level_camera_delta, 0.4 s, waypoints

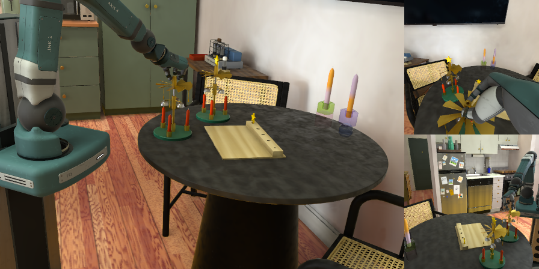R -80 326 1404, -9 76 64, 98 -3 18, 7, tips 14 31 125, 16 61 126, 7 45 63. Base. Camera 1296, 2 36 93, 100 -5 0

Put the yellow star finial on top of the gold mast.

R527479482501508500505t501497500i500505500m500499506 B500500500
